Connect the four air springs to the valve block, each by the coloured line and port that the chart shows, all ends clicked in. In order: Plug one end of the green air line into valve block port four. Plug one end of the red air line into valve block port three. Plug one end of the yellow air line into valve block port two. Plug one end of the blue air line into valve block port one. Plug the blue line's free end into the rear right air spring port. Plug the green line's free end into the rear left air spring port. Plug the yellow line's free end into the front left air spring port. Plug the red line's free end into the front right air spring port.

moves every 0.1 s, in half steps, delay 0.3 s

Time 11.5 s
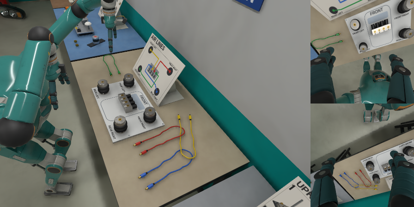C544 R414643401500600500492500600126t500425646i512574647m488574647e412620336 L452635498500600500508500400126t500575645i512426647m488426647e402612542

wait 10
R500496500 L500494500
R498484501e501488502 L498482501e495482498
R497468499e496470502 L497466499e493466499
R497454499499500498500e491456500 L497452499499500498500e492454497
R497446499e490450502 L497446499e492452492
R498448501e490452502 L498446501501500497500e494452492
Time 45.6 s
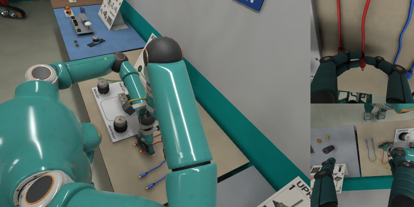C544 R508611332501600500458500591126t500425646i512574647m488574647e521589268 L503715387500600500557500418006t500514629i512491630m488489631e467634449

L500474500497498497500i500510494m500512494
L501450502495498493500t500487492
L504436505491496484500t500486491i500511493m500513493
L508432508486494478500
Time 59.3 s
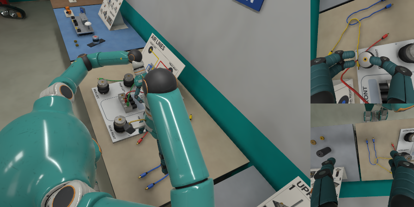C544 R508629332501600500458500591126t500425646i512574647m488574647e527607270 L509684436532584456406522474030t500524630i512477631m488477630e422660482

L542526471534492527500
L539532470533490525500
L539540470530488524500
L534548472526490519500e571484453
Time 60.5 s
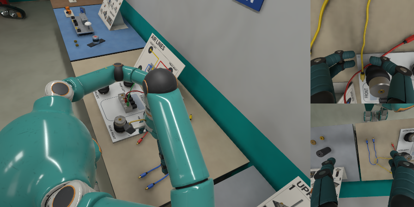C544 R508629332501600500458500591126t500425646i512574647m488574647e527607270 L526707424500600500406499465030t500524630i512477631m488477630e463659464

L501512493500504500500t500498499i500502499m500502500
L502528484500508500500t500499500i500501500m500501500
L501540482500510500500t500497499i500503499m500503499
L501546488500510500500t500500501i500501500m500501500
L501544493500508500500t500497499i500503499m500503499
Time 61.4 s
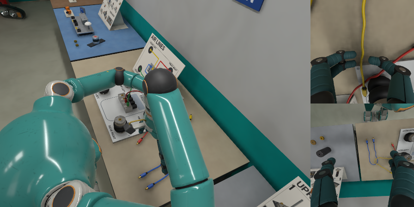C544 R508629332501600500458500591126t500425646i512574647m488574647e527607270 L526719421499600500404499473024t500521629i512480630m488480630e464665462

Li500499500m500499500
hold
hold
Lt500495500i500505500m500505500
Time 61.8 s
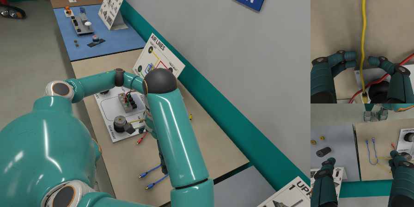C544 R508629332501600500458500591126t500425646i512574647m488574647e527607270 L527721421499600500404499473024t500521630i512480631m488480631e464666462

hold
Lt500495500i500505500m500505500
Lt500497500i500505500m500505500
Lt500497500i500505500m500505500
Lt500497500i500505500m500505500
Lt500496500i500505500m500505500
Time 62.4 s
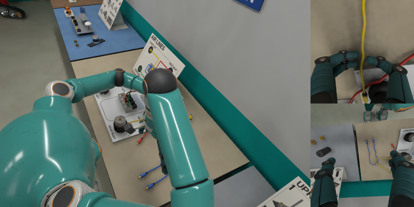C544 R508629332501600500458500591126t500425646i512574647m488574647e527607270 L527721421499600500404499473013t500516630i512486631m488486631e464666462

Lt500496500i500505500m500505500
Lt500496499i500505500m500505500
Lt500495499i500506499m500506499
Lt500499499i500506499m500506499
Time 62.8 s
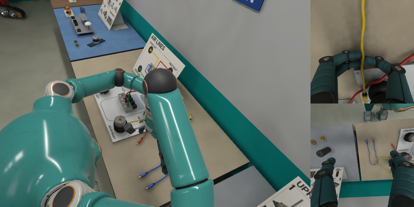C544 R508629332501600500458500591126t500425646i512574647m488574647e527607270 L527721421499600500404499473005t500512630i512491631m488490631e464666462

Li500507499m500504499
Lm500501499
L500496500t500492495i500505496m500505496
L500488500t500485491i500509493m500510494
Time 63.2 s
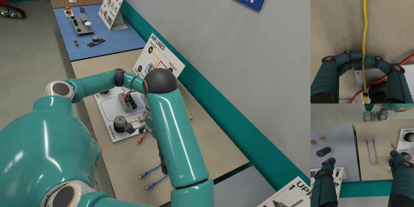C544 R508629332501600500458500591126t500425646i512574647m488574647e527607270 L527721421499600500404499473003t500513631i512494632m488493632e464666462

L500476500t500480486i500513489m500515490
L500466500
L500456500
L500454500
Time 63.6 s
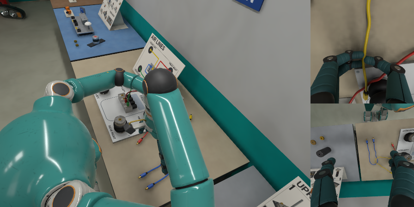C544 R508629332501600500458500591126t500425646i512574647m488574647e527607270 L526719421499600500404499473000t500511630i512496631m488494630e464665462

L500462500
L500472500t500484489i500513492
L500482500
hold
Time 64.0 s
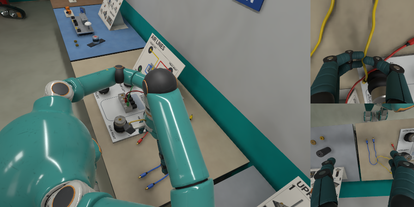C544 R508629332501600500458500591126t500425646i512574647m488574647e527607270 L527710421500600500404500473000t500510629i512496630m488495630e465660462

L500498500
hold
hold
L499486503
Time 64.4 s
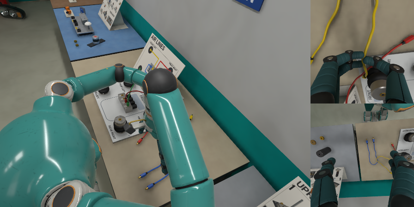C544 R508629332501600500458500591126t500425646i512574647m488574647e527607270 L526708421499600500404499473000t500509629i512496630m488495630e465659462

L499470503
L502454504
L505448502500502500500e504462500
L517450499500506500500e514454492
L529462492500508500500e522466481
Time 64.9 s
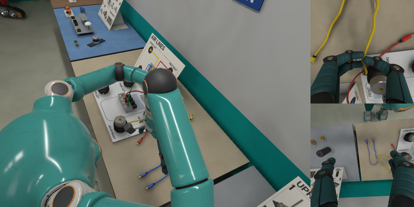C544 R508629332501600500458500591126t500425646i512574647m488574647e527607270 L526702421499600500404499473000t500509629i512496630m488495630e465656463

L542482481500512500500
L550504474500514500500
L548534470500514500500
L541558469502514499500
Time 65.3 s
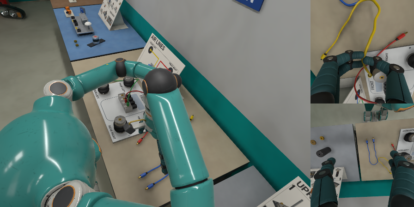C544 R508629332501600500458500591126t500425646i512574647m488574647e527607270 L532694420500600499402500479000t500509629i512496630m488495630e470649459

L528574475502512499500
L518576481
L511572486499502498500
L508564488
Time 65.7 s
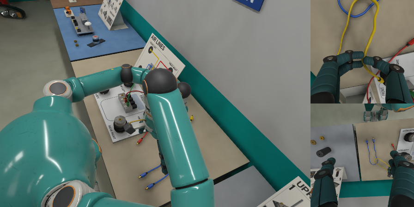C544 R508629332501600500458500591126t500425646i512574647m488574647e527607270 L541705414499600500401499489000t500509629i512496630m488496630e477654450

L506550489
L505540491
L502526495
L499516498
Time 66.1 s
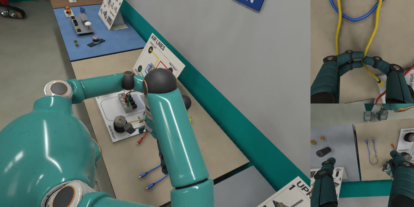C544 R508629332501600500458500591126t500425646i512574647m488574647e527607270 L543718411500600500401500490000t500509629i512496630m488496630e478661447

L498508501
hold
hold
hold
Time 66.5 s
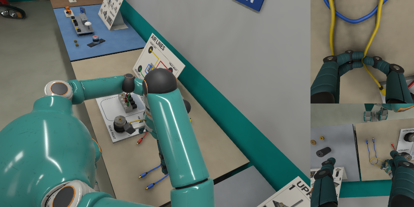C544 R508629332501600500458500591126t500425646i512574647m488574647e527607270 L543723410500600500401500490000t500509629i512496630m488496630e478663447

L511498500500506500500
L523500498500512500500
L531500497500514500500
L532500499500514500500
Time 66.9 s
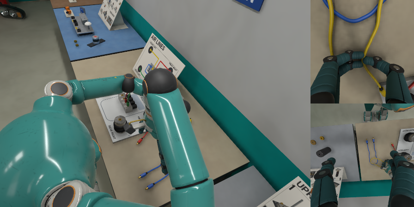C544 R508629332501600500458500591126t500425646i512574647m488574647e527607270 L544723410500600500400500491000t500509629i512496630m488496630e478663446

L526500499500512500500
L520500500500510500500
L513500499
hold
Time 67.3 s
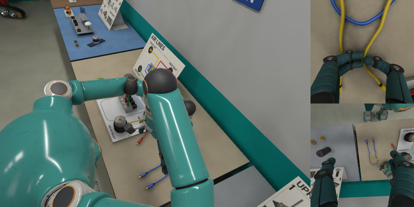C544 R508629332501600500458500591126t500425646i512574647m488574647e527607270 L550723410499600500400499501000t500509629i512496630m488496630e482662440

hold
hold
hold
hold
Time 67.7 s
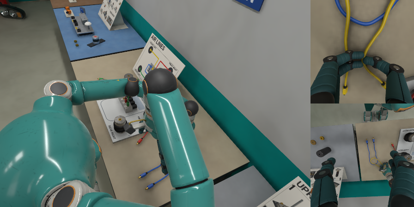C544 R508629332501600500458500591126t500425646i512574647m488574647e527607270 L552723410499600500400499504000t500509629i512496630m488496630e483661438

Lt500488491i500509494m500508494
Lt500500497i500496498m500496499
Lt500512500i500484500m500484501
Lt500515501i500482501m500482501
Lt500516502i500482502m500482501
Lt500507501i500492501m500491501
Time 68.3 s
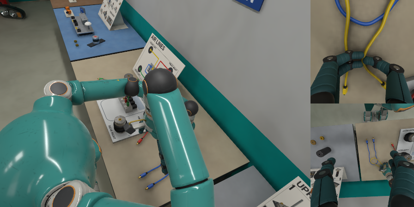C544 R508629332501600500458500591126t500425646i512574647m488574647e527607270 L552723410499600500400500503000t500510628i512494629m488494629e483661439

Lt500502500m500497500
Lt500499500
Lm500501500
hold
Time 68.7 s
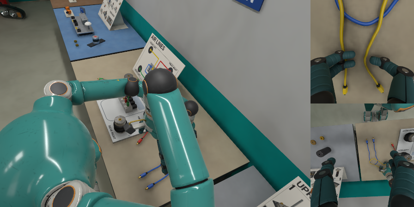C544 R508629332501600500458500591126t500425646i512574647m488574647e527607270 L552723410499600500400500503032t500525630i512476631m488476631e483661439

L493486510500496500500
L486468524500488500500
L476460545500478500500
L465466564500470500500
L458478573500464500500
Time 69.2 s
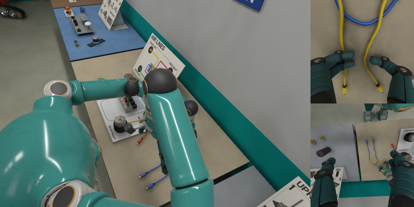C544 R509629332501600500458500591126t500425646i512574647m488574647e527607270 L551721411500600500400500501031t500524630i512476631m488477631e481660442

L456488574500464500500
L463494560500470500500
L475496542500478500500
L486498524501488502500
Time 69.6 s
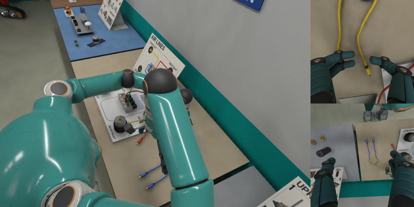C544 R508629332501600500458500591126t500425646i512574647m488574647e527607270 L543714425500600500402500478031t500524630i512476631m488477631e472658455

L494500511
L500500504500498500500
L501500502
L500500500
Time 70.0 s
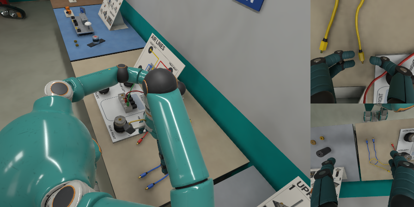C544 R508629332501600500458500591126t500425646i512574647m488574647e527607270 L538713433500600500406500465031t500524630i512476631m488477631e468657460

hold
hold
L501506502500494500500
L503514503500484500500
L503522503501476502500
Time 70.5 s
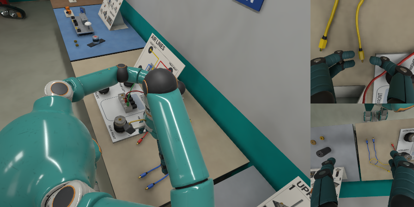C544 R508629332501600500458500591126t500425646i512574647m488574647e527607270 L538713433500600500407500464031t500524630i512476631m488477631e468657460

L503524503501476502500
L503526501500484500500
L501528502
L500524500
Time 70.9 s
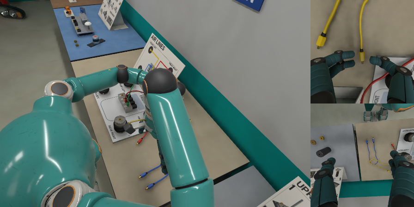C544 R508629332501600500458500591126t500425646i512574647m488574647e527607270 L539717434499600500412500453031t500524630i512476631m488477631e469659459

L500518500
hold
hold
L500500500
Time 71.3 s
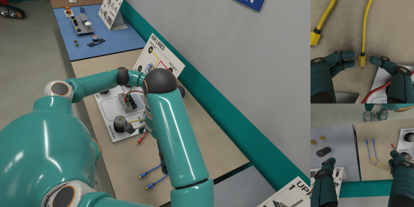C544 R508629332501600500458500591126t500425646i512574647m488574647e527607270 L539722434500600500414500449031t500524630i512476631m488477631e468662458

hold
Lt500499500i500502500m500502500
Lt500495500i500505500m500505500
Li500505500
Li500505500m500505500
Lt500497500i500505500m500505500
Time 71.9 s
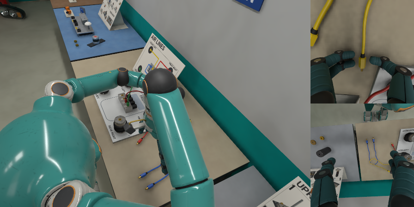C544 R508629332501600500458500591126t500425646i512574647m488574647e527607270 L539723434500600500414500449028t500523630i512478631m488478631e468662458

Li500505500m500505500
Lt500497500i500505500m500505500
Lt500496500i500505500m500505500
Lt500496500i500505500m500505500
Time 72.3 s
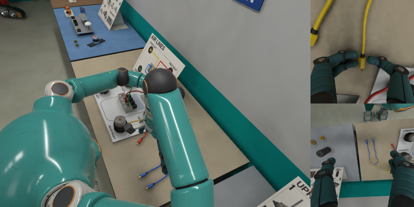C544 R508629332501600500458500591126t500425646i512574647m488574647e527607270 L539723434500600500414500449017t500519630i512484631m488484631e468662458

Lt500501500i500505500m500500499
Li500505500m500499499
Li500505500
Lt500493496i500502498m500505498
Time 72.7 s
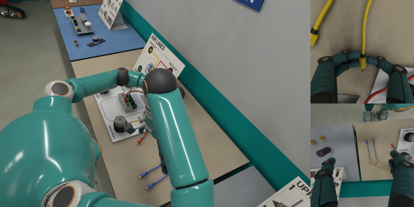C544 R508629332501600500458500591126t500425646i512574647m488574647e527607270 L539723434500600500414500449011t500516630i512490631m488488631e468662458

Lt500487493i500506495m500509496
hold
L499496498t500488494i500508495m500510496
L500492500t500488493i500509495
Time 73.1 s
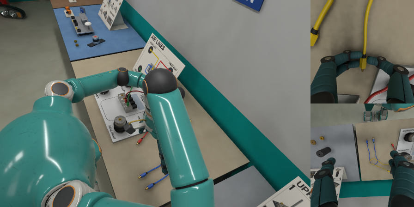C544 R508629332501600500458500591126t500425646i512574647m488574647e527607270 L539723434500600500414500449008t500515629i512492630m488488630e468662458

L502482499
L500474500m500511495
L500470500
L500470500
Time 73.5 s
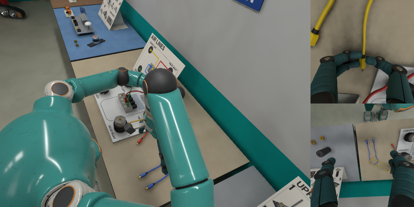C544 R508629332501600500458500591126t500425646i512574647m488574647e527607270 L539721434500600500414500449007t500514629i512492630m488489630e469661459

L500476500
hold
hold
hold
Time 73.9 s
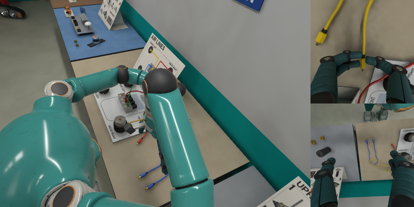C544 R508629332501600500458500591126t500425646i512574647m488574647e527607270 L539715434500600500414500449007t500514629i512492630m488489630e469658459

L500476500497502499500
L499448498494504496500
L495430485489512490500
L487428466481520487500
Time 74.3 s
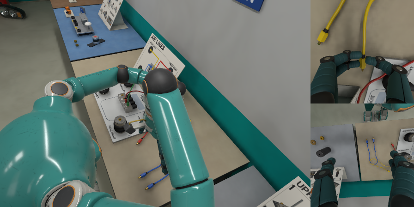C544 R509629332501600500458500591126t500425646i512574647m488574647e527607270 L539713434500600499414500449007t500514629i512492630m488489630e468657459

L479432448474524481500t500487492i500510494m500511494
L472440436471524478500t500485491i500511494m500513493
L465448430469524479500t500484490i500513493m500514493
L460452428466522478500t500483489i500513492m500515492
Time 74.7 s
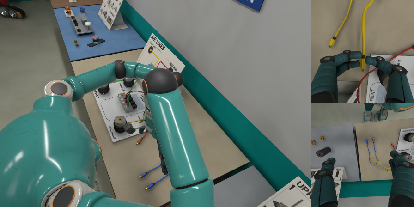C544 R508629332501600500458500591126t500425646i512574647m488574647e527607270 L537698427510599486408503460007t500514629i512492630m488489630e463653464

L456456434464514479500
L451460443463508479500i500514492
L444464457460504483500
L439466470458498484500
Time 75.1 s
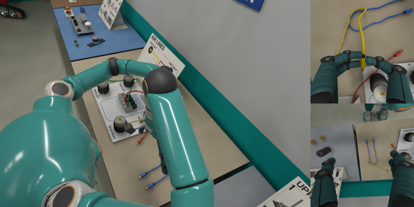C544 R508629332501600500458500591126t500425646i512574647m488574647e527607270 L529687411522589461405512473006t500514629i512492630m488489630e454656471

L434472490457490486500
L429478507457486491500
L428484530460482494500
L428490545464480494500
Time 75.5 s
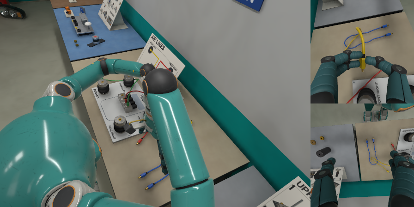C544 R509629332500600500458500591126t500425646i512574647m488574647e527607270 L516679404534571438407515467006t500514629i512492631m488489630e436662479

L437496552472482495500
L446500552477482497500
L453502553479482498500
L456504554481484497500
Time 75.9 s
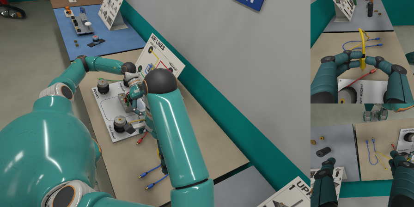C544 R508629332501600500458500591126t500425646i512574647m488574647e527607270 L501676412547551428414509450006t500514629i512492631m488489630e406662483

L457504561483482496500e414546472
L451504576483478496500e410576459
L444506592483474496500e407578447
L441508600483472496500
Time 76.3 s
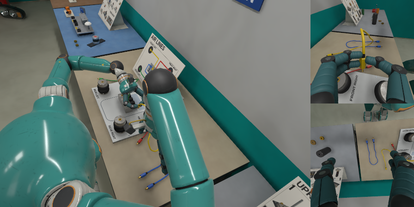C544 R508629332500600500458500591126t500425646i512574647m488574647e527607270 L492676424558539429421504438006t500514629i512493631m488489630e385665479

L444508601485472496500
L447512602487470495500
L450516601490468491500
L454520594492466491500e454538444
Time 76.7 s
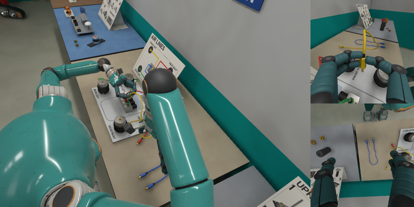C544 R508629332501600500458500591126t500425646i512574647m488574647e527607270 L480677445573529438436498423006t500514629i512493630m488489631e366679467

L462524578493464488500e457536442
L474528555494462485500
L485538531495462485500
L499552512500466485500
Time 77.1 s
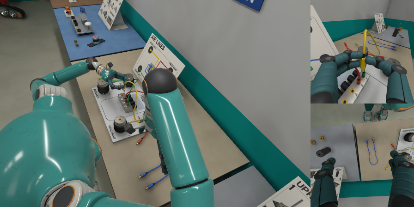C544 R508629332501600500458500591126t500425646i512574647m488574647e527607270 L470680466588519457457496410006t500514629i512493630m488489631e356687455

L508562499502474486500
L511566495504482489500
L509556496504490494500
L505534498
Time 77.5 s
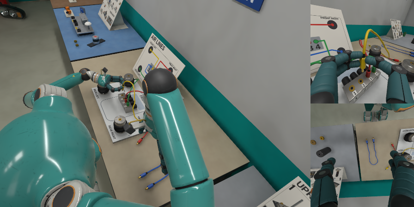C544 R508629332501600500458500591126t500425646i512574647m488574647e527607270 L469691470598508480480499402006t500514629i512493630m488489631e352699439

L502514499500498500500
L500504500
hold
hold
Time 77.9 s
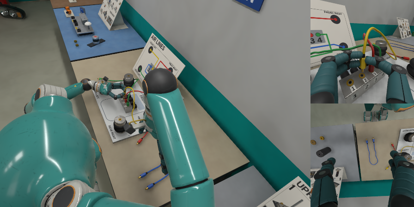C544 R508629332501600500458500591126t500425646i512574647m488574647e527607270 L470699470599506485485501401006t500514629i512493630m488489631e354705433

L496502502499500494500
L495504502499500487500e519534470
L495504502497500484500t500485491i500511493m500513493
L494504501497500484500t500488493i500509495m500511495e530540463
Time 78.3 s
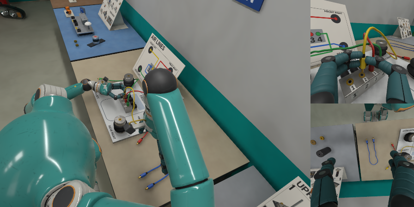C544 R508629332501600500458500591126t500425646i512574647m488574647e527607270 L470699470599504485485501401006t500514629i512493630m488489631e354706432

L496508500t500490495i500507496m500509496e527530471
L498510501e518520481
L501510502t500489493i500508495m500511494e515514489
L500510500e513514490
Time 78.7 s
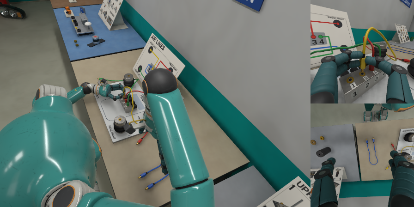C544 R508629332501600500458500591126t500425646i512574647m488574647e527607270 L469700470599494485485501401006t500514630i512493631m488489631e360714425

L500512500t500487493i500509495m500512494e511510491
L500514500
L500510500t500489493i500508495m500511494
Lt500491495i500507496m500509496
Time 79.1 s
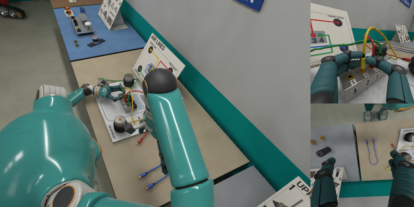C544 R508629332501600500458500591126t500425646i512574647m488574647e527607270 L469702470599494485485501401006t500514630i512493631m488489631e363717423

L498506501t500494497i500505498m500507497
Lt500495497i500503498m500505497
hold
L500506500t500495497m500506497
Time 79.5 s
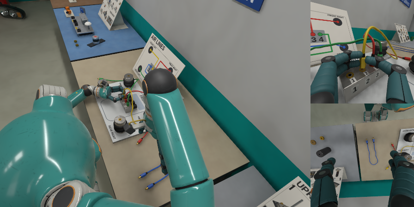C544 R508629332501600500458500591126t500425646i512574647m488574647e527607270 L469703470599494485485501401007t500514630i512493631m488488632e363717422

L500510500
L500514500i500504498
L500516500t500494497
hold
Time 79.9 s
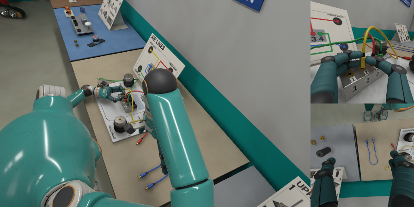C544 R508629332501600500458500591126t500425646i512574647m488574647e527607270 L469704470599494485485501401007t500514630i512492631m488489632e363718422

Lt500493496i500506497m500507497
hold
hold
L500516500t500492495i500507496m500508496
L500522500
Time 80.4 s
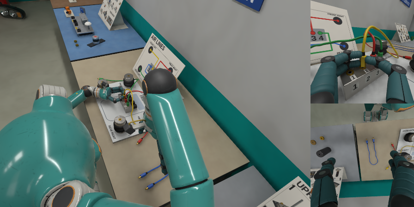C544 R508629332501600500458500591126t500425646i512574647m488574647e527607270 L469705470599493485485502401007t500514630i512492632m488489631e364718422

Lt500491495
L500516500t500490494i500508495m500509495e510510489
hold
hold
Lt500489493i500509494m500510495
